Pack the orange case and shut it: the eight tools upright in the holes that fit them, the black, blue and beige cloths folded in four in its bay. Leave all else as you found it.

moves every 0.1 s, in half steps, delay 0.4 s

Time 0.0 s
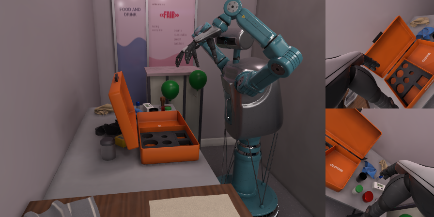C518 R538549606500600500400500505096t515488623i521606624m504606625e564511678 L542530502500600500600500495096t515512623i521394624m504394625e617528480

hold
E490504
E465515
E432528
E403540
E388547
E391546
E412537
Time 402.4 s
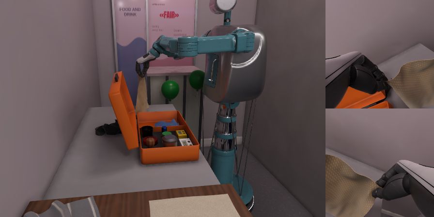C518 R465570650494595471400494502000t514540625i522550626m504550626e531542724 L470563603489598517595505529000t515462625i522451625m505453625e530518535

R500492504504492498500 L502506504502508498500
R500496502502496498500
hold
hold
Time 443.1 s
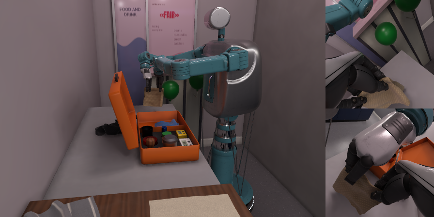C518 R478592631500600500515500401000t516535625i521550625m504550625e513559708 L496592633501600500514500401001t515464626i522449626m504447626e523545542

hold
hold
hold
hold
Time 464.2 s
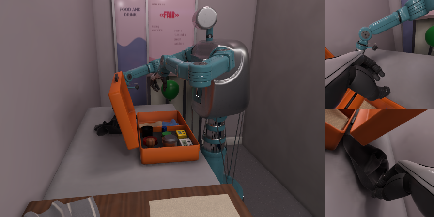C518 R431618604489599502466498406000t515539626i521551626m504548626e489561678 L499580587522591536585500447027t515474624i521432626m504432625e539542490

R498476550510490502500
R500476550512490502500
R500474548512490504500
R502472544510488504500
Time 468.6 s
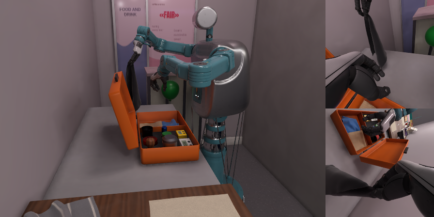C518 R451549631446584504514514402000t515539626i521551626m504548626e497528713 L498580587522591536585500447027t515474624i521432626m504432625e539542490

hold
hold
hold
hold
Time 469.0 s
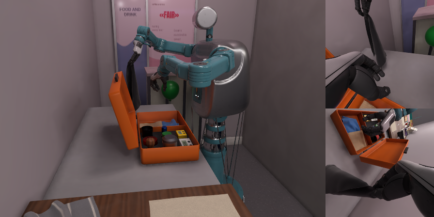C518 R451549631446584504514514402000t515539626i521551626m504548626e497528713 L498580587522591536585500447027t515474624i521432626m504432625e539542490

hold
hold
hold
hold
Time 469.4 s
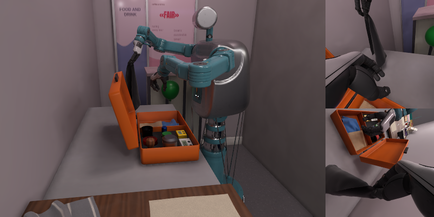C518 R451549631446584504514514402000t515539626i521551626m504548626e497528713 L498580587522591536585500447027t515474624i521432626m504432625e539542490

hold
hold
hold
hold
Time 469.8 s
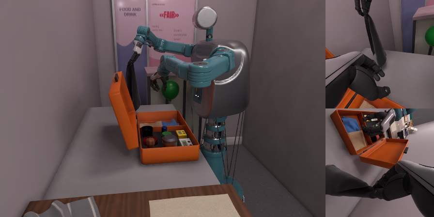C518 R451549631446584504514514402000t515539626i521551626m504548626e497528713 L498580587522591536585500447027t515474624i521432626m504432625e539542490

hold
hold
hold
hold
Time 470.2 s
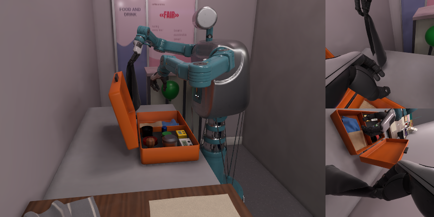C518 R451549631446584504514514402000t515539626i521551626m504548626e497528713 L498580587522591536585500447027t515474624i521432626m504432625e539542490

hold
hold
hold
hold
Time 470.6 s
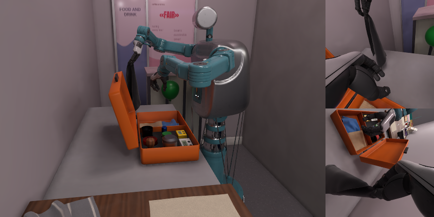C518 R451549631446584504514514402000t515539626i521551626m504548626e497528713 L498580587522591536585500447027t515474624i521432626m504432625e539542490

hold
hold
hold
hold
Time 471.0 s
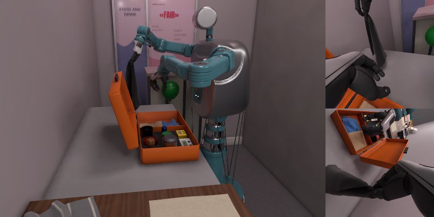C518 R451549631446584504514514402000t515539626i521551626m504548626e497528713 L498580587522591536585500447027t515474624i521432626m504432625e539542490

hold
hold
hold
hold
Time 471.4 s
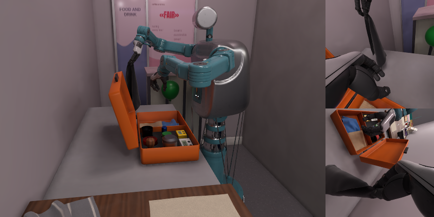C518 R451549631446584504514514402000t515539626i521551626m504548626e497528713 L498580587522591536585500447027t515474624i521432626m504432625e539542490

hold
hold
hold
hold
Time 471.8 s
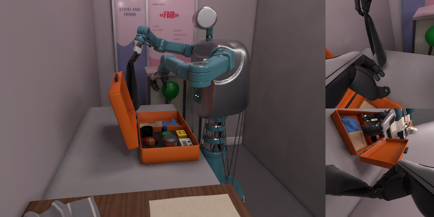C518 R451549631446584504514514402000t515539626i521551626m504548626e497528713 L498580587522591536585500447027t515474624i521432626m504432625e539542490

hold
hold
hold
hold
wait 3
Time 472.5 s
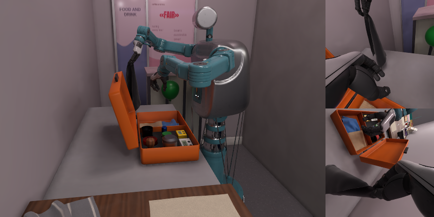C518 R451549631446584504514514402000t515539626i521551626m504548626e497528713 L498580587522591536585500447027t515474624i521432626m504432625e539542490

hold
hold
hold
hold
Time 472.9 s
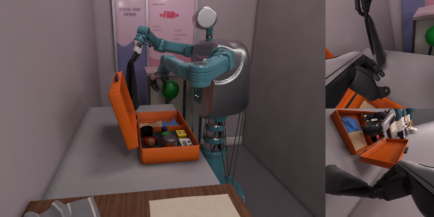C518 R451549631446584504514514402000t515539626i521551626m504548626e497528713 L498580587522591536585500447027t515474624i521432626m504432625e539542490

R500492500 L500494500e502506502
R502478500e498506492 L502478500e504508504
R502462500500500502500e496506484 L502464500e506502508
R502450500e498494482 L502452500e508492510
R500444502e500480482 L500446500e508484510
R500452500500500500500e502476486 L500452500e506480510
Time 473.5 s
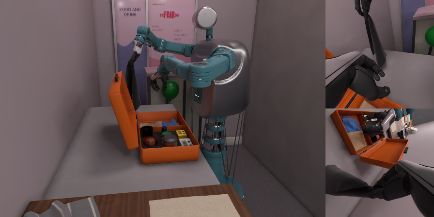C518 R451549631446584504514514402000t515539626i521551626m504548626e497528713 L498580587522591536585500447027t515474624i521432626m504432625e539542490

R500462500e504476488 L500462500e506480508
R498464500e504478488 L500464500e506482510
R498462500e502478486 L498462500e506484510
R498468498e504482486 L498466500e508488512
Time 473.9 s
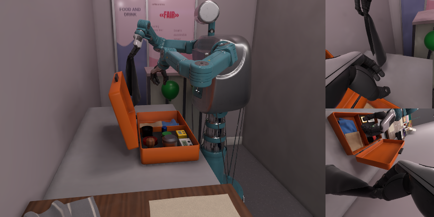C518 R451538631445584504514514402000t515539626i521551626m504548626e496526710 L499570587522591536585500447027t515474624i521432626m504432625e540541492

R498484500e504492490 L500482500e508496512
Re502502492 Le506506508
L498502500
L498500500
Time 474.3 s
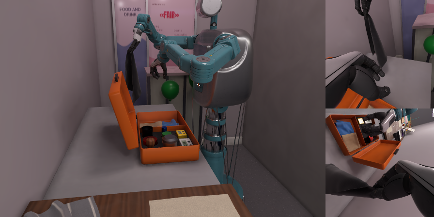C518 R451530631445584504514514402000t515539626i521551626m504548626e497521707 L499561587522591536585500447027t515474624i521432626m504432625e541537494

hold
hold
hold
R500500500500500498500
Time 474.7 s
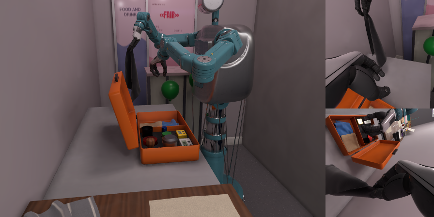C518 R451528631446584504514514402000t515539626i521551626m504548626e497521705 L499559587522591536585500447027t515474624i521432626m504432625e543537496

hold
hold
hold
hold
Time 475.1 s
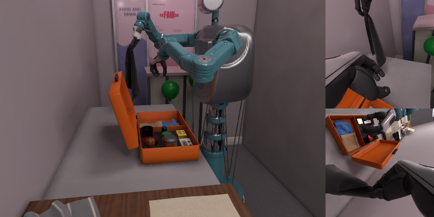C518 R451528631445584504514514402000t515539626i521551626m504548626e497521705 L499559587522591536585500447027t515474624i521432626m504432625e543537496

hold
hold
hold
hold
hold
